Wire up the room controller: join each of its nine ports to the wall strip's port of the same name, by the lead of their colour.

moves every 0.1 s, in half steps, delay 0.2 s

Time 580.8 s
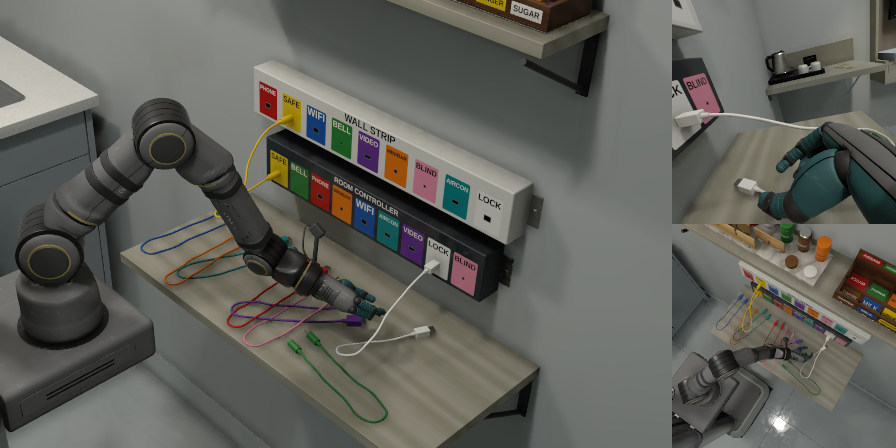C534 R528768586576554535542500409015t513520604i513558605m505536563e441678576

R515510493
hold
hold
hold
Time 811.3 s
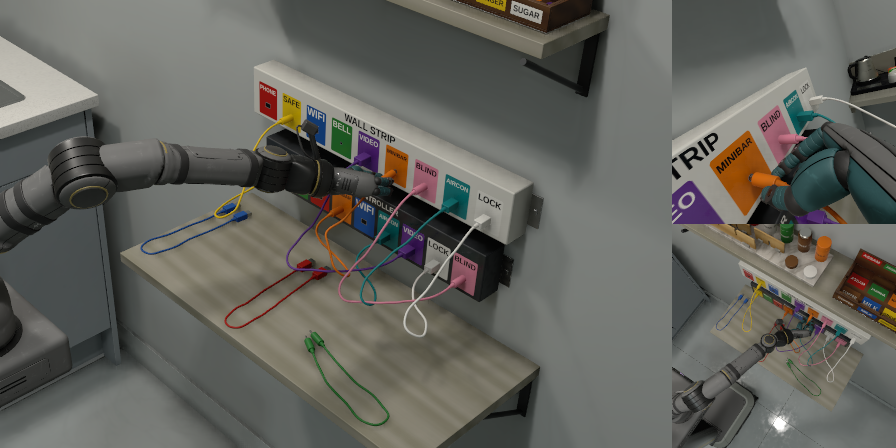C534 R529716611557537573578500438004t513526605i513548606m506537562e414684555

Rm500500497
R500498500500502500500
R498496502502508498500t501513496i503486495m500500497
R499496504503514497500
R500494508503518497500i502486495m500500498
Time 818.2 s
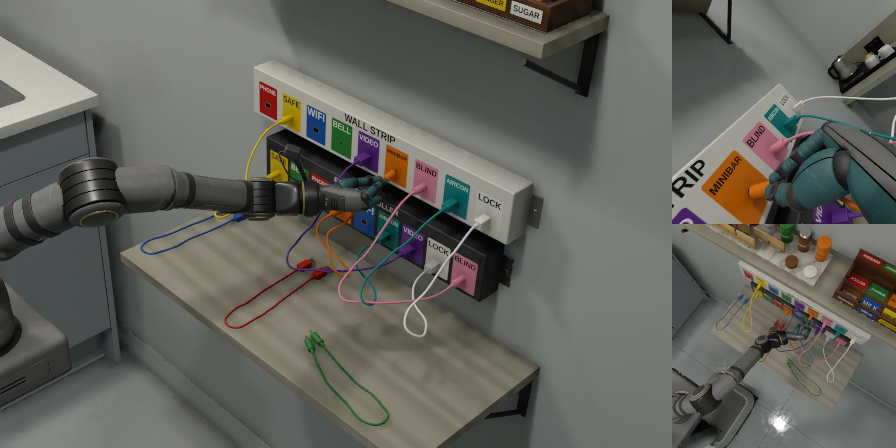C534 R527716609573499568568506427000t511530605i514542605m505537557e418690552

Rt503508498i501492497m500500498
hold
hold
hold
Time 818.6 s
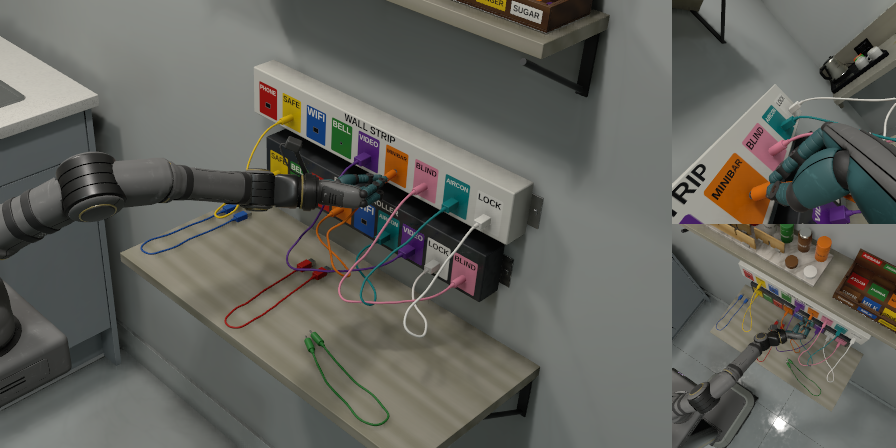C534 R527716609576501565565509425000t510531604i514543605m505537556e417689554

R507500511498500502500
R509498512499500504500
R509498514500500508500
R512498516502498510500
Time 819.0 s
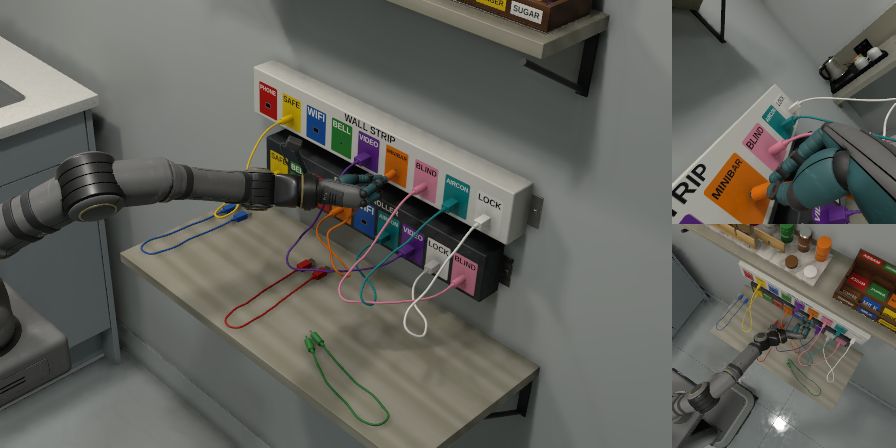C534 R527715609576502565565509424000t510532604i514543605m505537555e417689554

R510498516
hold
hold
hold
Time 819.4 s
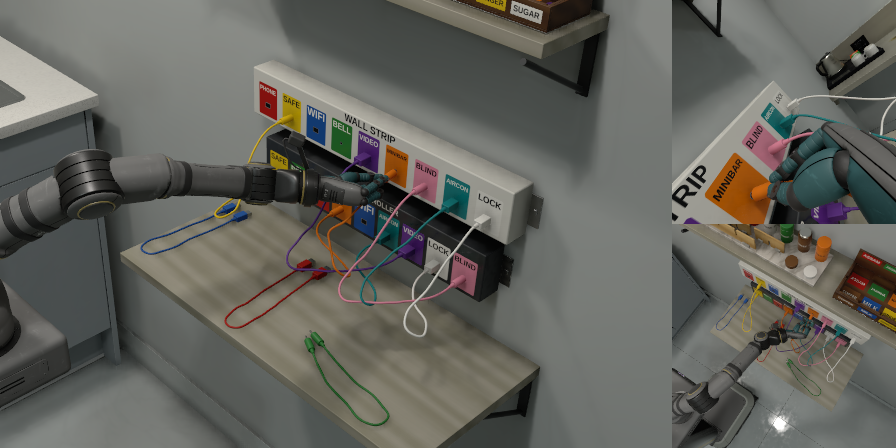C534 R528715609575505566565512425000t510532604i514543605m505537555e417688554

R510500518
R511500520
R512500524
R514502526
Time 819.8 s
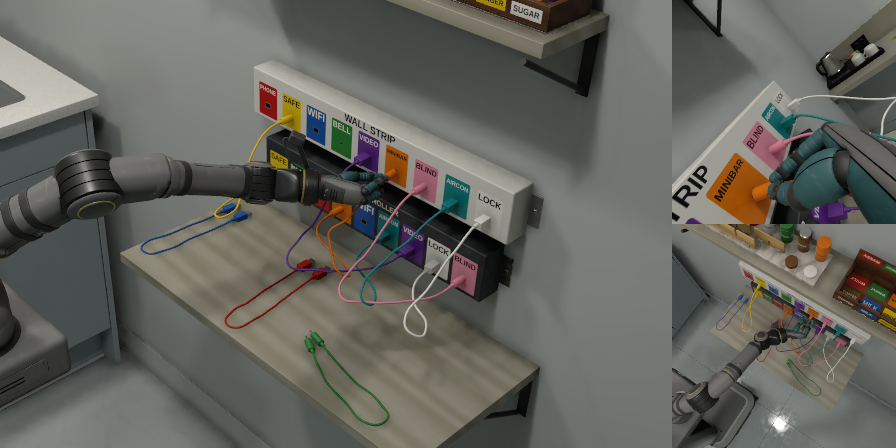C534 R528715609575505566565513425000t509532604i514543605m505537555e417688554

hold
hold
hold
R501506506500500500500i501492497m500501499
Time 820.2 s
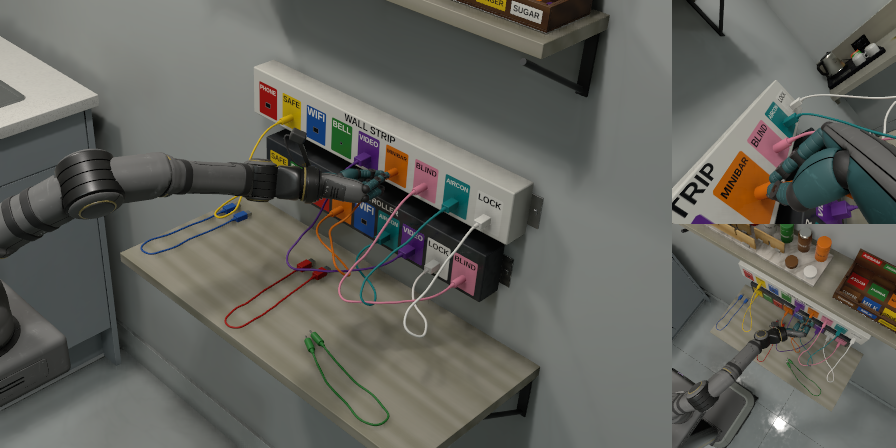C534 R528714611575505566565513425000t510532604i514543605m505537555e417689555

R496508499t503502499i501497499m500500501
R495508497t502494500i499507500m500500505
Rt502489500i499514500
Rt501489500i498516499m500500505
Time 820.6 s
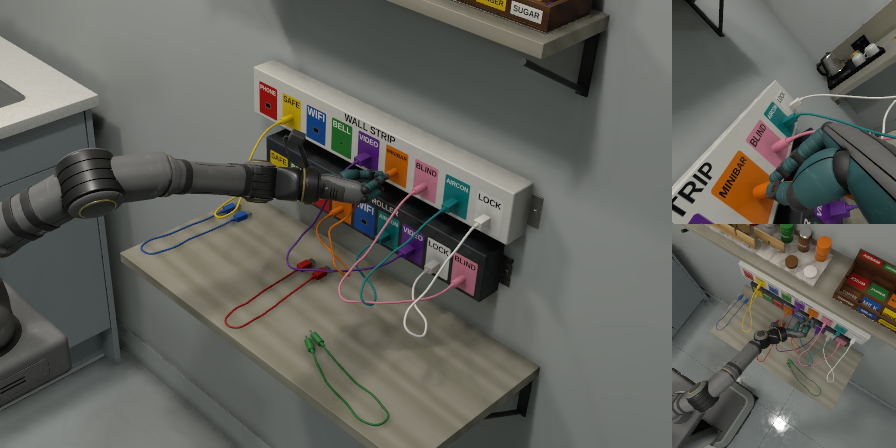C534 R528715610575504566565512425000t511531604i514543606m505537555e417688555

Ri499513499m500499504
Ri499506500m500499504
R500496498i500501500m500500503
R490484492498500500500m500501502
